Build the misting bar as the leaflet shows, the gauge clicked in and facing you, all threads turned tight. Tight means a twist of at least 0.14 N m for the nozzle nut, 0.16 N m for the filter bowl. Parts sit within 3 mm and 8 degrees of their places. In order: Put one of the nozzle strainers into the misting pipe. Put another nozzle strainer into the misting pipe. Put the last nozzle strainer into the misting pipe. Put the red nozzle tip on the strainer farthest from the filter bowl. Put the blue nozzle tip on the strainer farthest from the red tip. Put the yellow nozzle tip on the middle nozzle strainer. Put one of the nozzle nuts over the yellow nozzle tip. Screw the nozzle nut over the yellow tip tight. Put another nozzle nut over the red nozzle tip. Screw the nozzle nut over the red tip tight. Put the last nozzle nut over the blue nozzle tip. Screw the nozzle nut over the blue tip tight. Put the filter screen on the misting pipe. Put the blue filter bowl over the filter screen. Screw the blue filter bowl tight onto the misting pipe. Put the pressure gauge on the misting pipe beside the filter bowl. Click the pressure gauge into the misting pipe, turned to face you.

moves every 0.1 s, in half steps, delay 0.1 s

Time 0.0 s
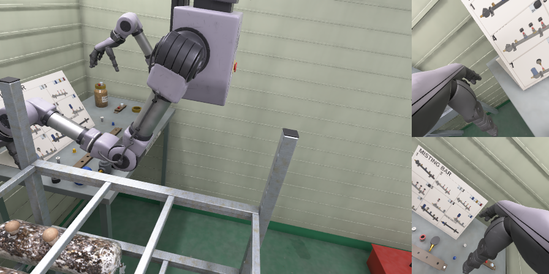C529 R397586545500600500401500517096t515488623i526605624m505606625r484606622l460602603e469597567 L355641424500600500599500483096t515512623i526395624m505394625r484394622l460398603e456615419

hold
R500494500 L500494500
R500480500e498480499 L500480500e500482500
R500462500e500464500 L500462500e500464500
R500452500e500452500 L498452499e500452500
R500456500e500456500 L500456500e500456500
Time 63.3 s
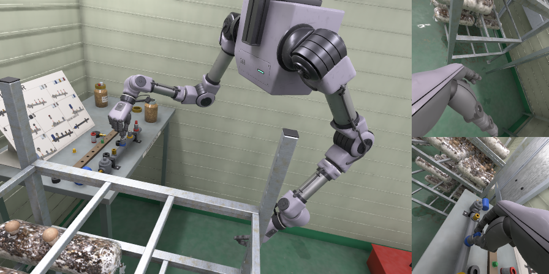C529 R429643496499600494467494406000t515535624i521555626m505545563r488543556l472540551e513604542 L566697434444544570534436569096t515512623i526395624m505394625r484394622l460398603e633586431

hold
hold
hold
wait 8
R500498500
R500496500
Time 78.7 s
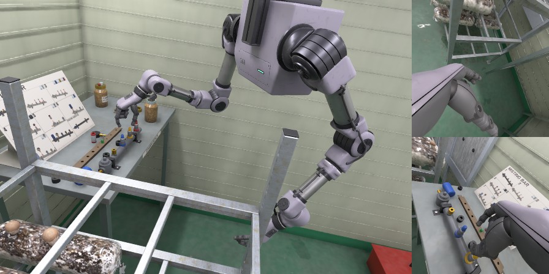C529 R431634505496600496410494457026t515518624i523575626m505543574r489540566l473538559e530608540 L566697434444544570534436569096t515512623i526395624m505394625r484394622l460398603e633586431

Ri500501500
Rt500497501i500505501m500500504
Rt500488501i501515501m500504522
Rt500478500i502524500m500527543
Rt500474498i502523498m500552545
Ri502516497m500556528
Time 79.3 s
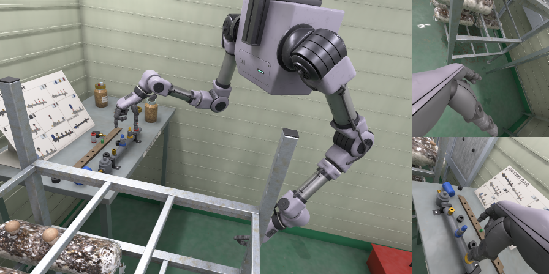C529 R431634505496600496410494457058t515502625i525595627m505555608r489540566l473538559e530608540 L566697434444544570534436569096t515512623i526395624m505394625r484394622l460398603e633586431

Rm500537508
Rm500518500
hold
hold
R490500483501488498500t500504501i500496501m500499500
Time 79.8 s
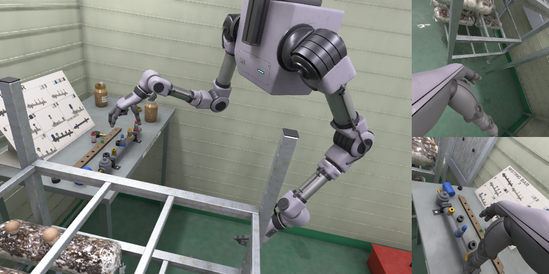C529 R431634505496600496410494457096t515488623i526605624m505606625r489540566l473538559e530608540 L566697434444544570534436569096t515512623i526395624m505394625r484394622l460398603e633586431

R476498464503476499500t500508501i499492501m500494500
R458498439503460497500t500511501i499489501m500491500
R446502421504448495500t500511500i499489500m500489500
R440522415505442498500t500511500i499490500m500489500
R445548419505446498500t500511500i499490500m500489500
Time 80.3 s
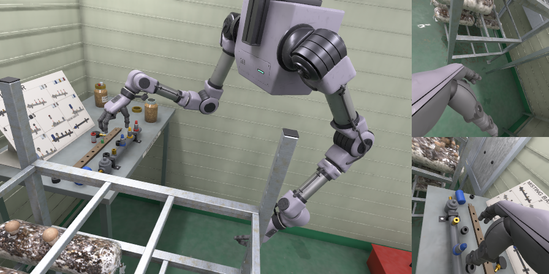C529 R422635492499600498427498431078t515501624i525592625m505595625r489540566l473538559e517607530 L566697435443544570534436569096t515512623i526395624m505394625r484394622l460398603e633586431

R469574450503466499500t500511500i499489500m500489500
R487586479500486500500t500511500i499489500m500489500
R503580499t500504500i500495500m500489500
R502558501t500503500i500495500m500495500
R499528502t500503500m500496500
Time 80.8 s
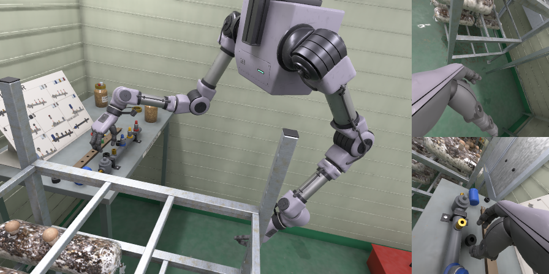C529 R416653483500600500444500417049t515515624i523578625m505578625r489540566l473538559e506605518 L566697434444544570534436569096t515512623i526395624m505394625r484394622l460398603e633586431

R499508502t500502500i500498500m500499500
Rt500506499i500496499m500496499r500501498l500500499
R502500501t500501500i500499500m500499500r500501500l500500501
Ri500501500r500500501
Rl500500501
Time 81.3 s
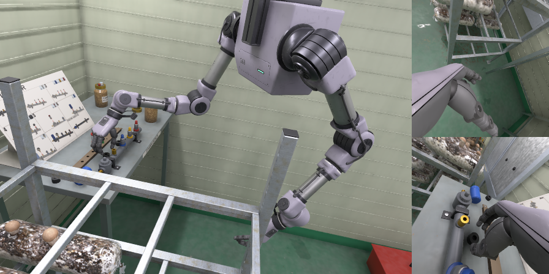C529 R416655483500600500443500418041t515519624i523574625m505575625r489541565l473538559e507605518 L566697434444544570534436569096t515512623i526395624m505394625r484394622l460398603e633586431

Ri500501500m500501500
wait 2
R500514500
R499528502
R500534500
R500530500
